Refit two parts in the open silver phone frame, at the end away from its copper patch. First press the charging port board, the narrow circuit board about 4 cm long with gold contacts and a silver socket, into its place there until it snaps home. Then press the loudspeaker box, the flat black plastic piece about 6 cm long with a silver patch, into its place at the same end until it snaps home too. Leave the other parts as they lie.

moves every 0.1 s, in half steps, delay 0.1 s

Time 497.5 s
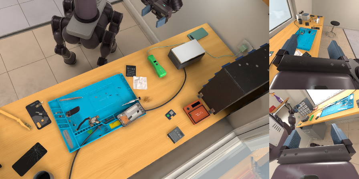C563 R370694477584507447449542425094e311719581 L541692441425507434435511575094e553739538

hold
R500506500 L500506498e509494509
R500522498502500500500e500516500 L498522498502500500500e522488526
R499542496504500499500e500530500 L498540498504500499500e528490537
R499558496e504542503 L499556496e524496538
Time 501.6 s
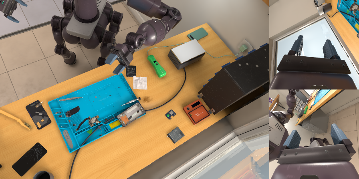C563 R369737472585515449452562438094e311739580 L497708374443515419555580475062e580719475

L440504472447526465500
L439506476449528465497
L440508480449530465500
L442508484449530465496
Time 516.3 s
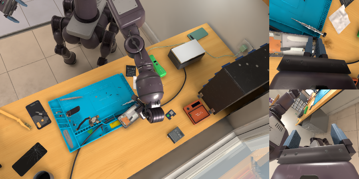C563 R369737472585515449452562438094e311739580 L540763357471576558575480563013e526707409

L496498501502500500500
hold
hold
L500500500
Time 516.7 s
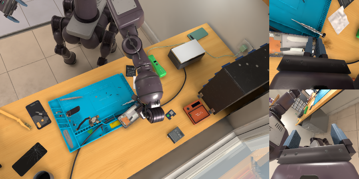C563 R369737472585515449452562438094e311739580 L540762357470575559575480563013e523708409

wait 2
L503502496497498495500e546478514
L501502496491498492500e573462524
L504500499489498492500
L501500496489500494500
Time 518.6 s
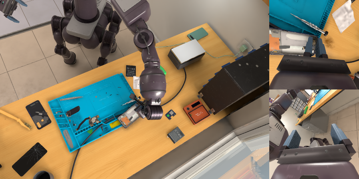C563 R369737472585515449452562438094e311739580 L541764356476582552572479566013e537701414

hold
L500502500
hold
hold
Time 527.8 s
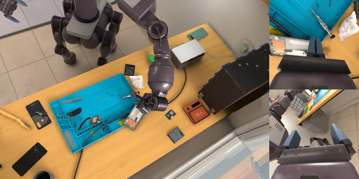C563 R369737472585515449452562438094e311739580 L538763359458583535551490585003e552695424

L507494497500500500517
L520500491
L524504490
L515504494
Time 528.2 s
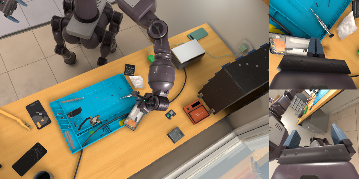C563 R369737472585515449452562438094e311739580 L540762359458584535551490585003e552695424

hold
hold
hold
hold
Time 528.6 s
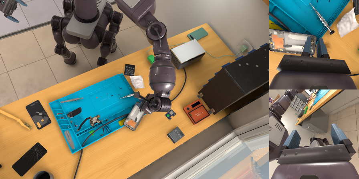C563 R369737472585515449452562438094e311739580 L542762358458583535551490585020e551696423

hold
hold
hold
hold
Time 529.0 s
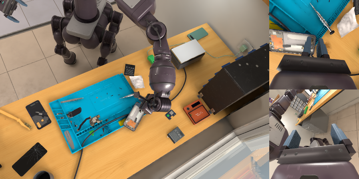C563 R369737472585515449452562438094e311739580 L541762358458583535551490585020e551696423

hold
hold
hold
hold
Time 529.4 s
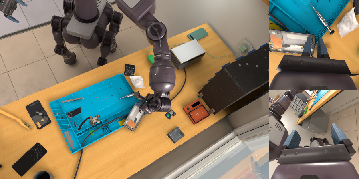C563 R369737472585515449452562438094e311739580 L541762358458583535551490585020e551696423

hold
hold
hold
hold
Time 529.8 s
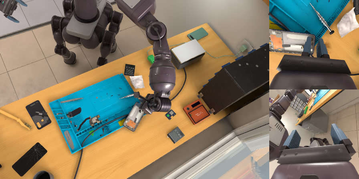C563 R369737472585515449452562438094e311739580 L541762358458583535551490585020e551696423

hold
hold
hold
hold
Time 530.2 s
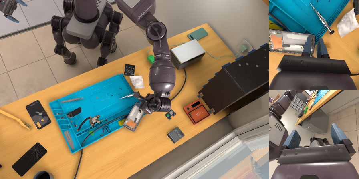C563 R369737472585515449452562438094e311739580 L541762358458583535551490585020e551696423

hold
hold
L500500500500500500486
hold
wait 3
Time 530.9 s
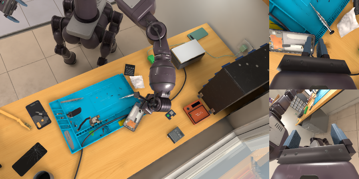C563 R369737472585515449452562438094e311739580 L541762358458583535551490585016e551696423

hold
L494500499500498498500
L474500498497494493500
L460502498495494491500
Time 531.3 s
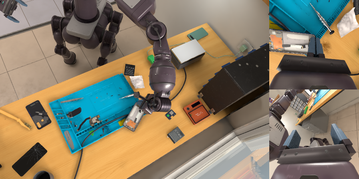C563 R369737472585515449452562438094e311739580 L541762358458584535551489585002e551696423

L470504499
L488508498498498498500
L500512498
L500508500
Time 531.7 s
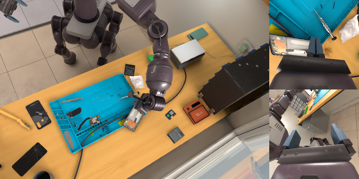C563 R369737472585515449452562438094e311739580 L536763357461586532548489587002e552694424

hold
hold
hold
L502500502
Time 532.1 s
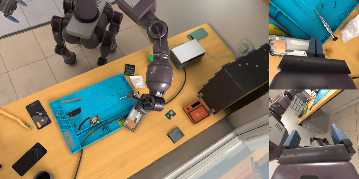C563 R369737472585515449452562438094e311739580 L536764357461586532548489587002e552694424

L501500504
L503500505
hold
L500498500
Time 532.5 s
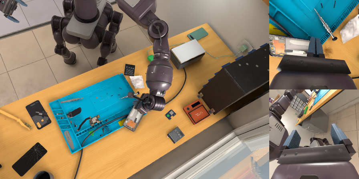C563 R369737472585515449452562438094e311739580 L536764358461586532548489587002e553694424

L500494500
L500492500
L500490500
L504492499500500500518
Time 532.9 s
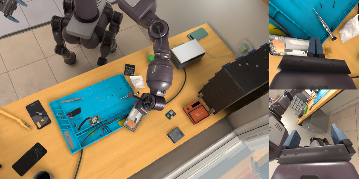C563 R369737472585515449452562438094e311739580 L536763358461586532548489587002e553693425

L515496494
L524500492
L517502493
hold
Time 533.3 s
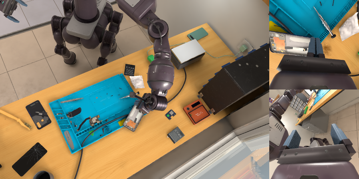C563 R369737472585515449452562438094e311739580 L539762357461586532548489587004e552694424

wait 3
L500500500500500500486
L500500500
hold
hold
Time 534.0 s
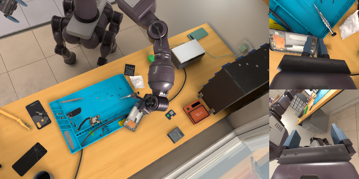C563 R369737472585515449452562438094e311739580 L540762357461586532548489587020e552694424

hold
hold
L500502500
L498506498502500498500
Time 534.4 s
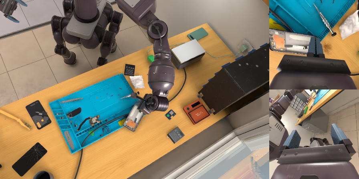C563 R369737472585515449452562438094e311739580 L540762357461586532548489587002e552694424

L499508496
L499510496498500500500
L502508500491500503500
L502506502485500506500
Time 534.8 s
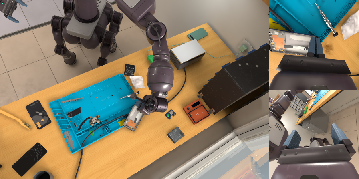C563 R369737472585515449452562438094e311739580 L539764356461586532548489587002e551696423

L502506502479500507500
L499508504476500508500e534480530
L501508504474500508500
L499506504474500510500
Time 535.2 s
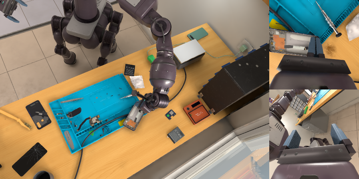C563 R369737472585515449452562438094e311739580 L539766357456588517548506587002e558692429

L502508502478500509500
L500508500487500506500
L500510498
L500514500
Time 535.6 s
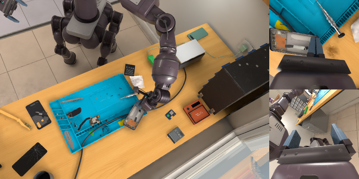C563 R369737472585515449452562438094e311739580 L540767357453588508547518586002e561691432

L500514500
hold
L500512498
hold
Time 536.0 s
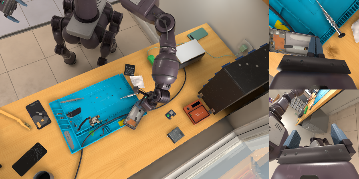C563 R369737472585515449452562438094e311739580 L540767357452588508547518586001e561691432

hold
L500506500
L500500500502500498500
L500496500511500496500
L500494498519500493500
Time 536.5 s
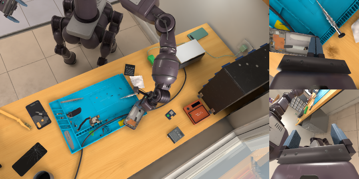C563 R369737472585515449452562438094e311739580 L540767357453588509548517586001e561691432

L499492496524500492500
L499492496524500492500
L498494498526500490500
L498494498524500492500
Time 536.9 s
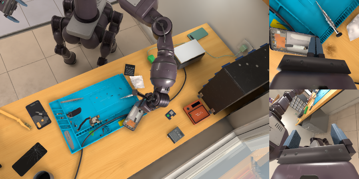C563 R369737472585515449452562438094e311739580 L540765357457588522548501588002e555694426

L498494498515500494500
L500490500507500497505
L496476501
L484462499500498500508
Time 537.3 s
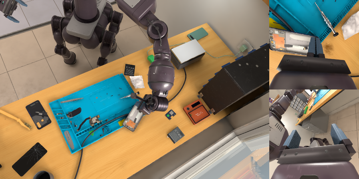C563 R369737472585515449452562438094e311739580 L539763356461587531548491587002e552694424

L456460495500496502500
L427468490498494502505
L397484487498492502500e489484490
L385494485498490502507
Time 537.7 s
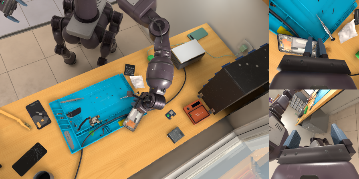C563 R369737472585515449452562438094e311739580 L529756355459587529545492589015e552690424

L379498486498488502500
L381498487498488502506
L381498487498488502500
L381498485498488502506
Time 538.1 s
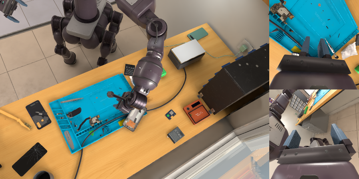C563 R369737472585515449452562438094e311739580 L508756352457587525539493592028e549690421

L379498486498488502500e456504471
L381500487498490502500e452504470
L381498487498490502500e446504469
L381500487498488502500e443510466
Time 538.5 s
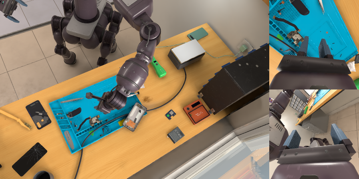C563 R369737472585515449452562438094e311739580 L482756349455587519531495595034e537691413

L381498485498488502500e440508470
L381498487498488502503e434508469
L381500487498490502500e428508470
L381500487498490502504e423508473
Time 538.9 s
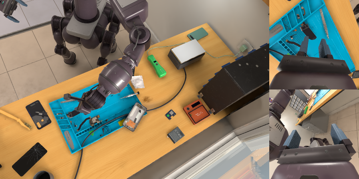C563 R369737472585515449452562438094e311739580 L461756346454587515524496597034e528693409

L381498487498488502500e419508475
L383500485498488502500e414506478
L387508486498488502500
L391520486498490502500
